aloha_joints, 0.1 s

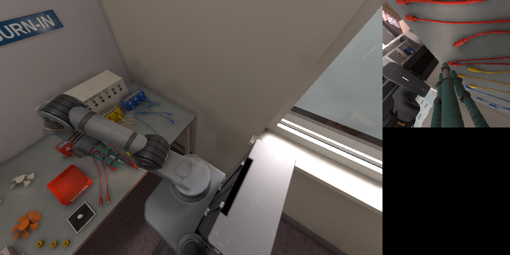R joints -8 -11 56 81 -32 110 -121, 424 115 66, -71 -18 -68, 66 16 -73, 24. Torso joints 704. Base. Camera -19 111 727, 33 -47 -82, -82 -58 0
[-0.146, -0.186, 0.977, 1.408, -0.553, 1.915, -2.120, 0.19, 0.704, 0.000, 0.000, 0.000]

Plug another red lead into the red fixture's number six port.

[-0.151, -0.194, 1.005, 1.415, -0.541, 1.859, -2.122, 0.19, 0.704, 0.000, 0.000, 0.000]
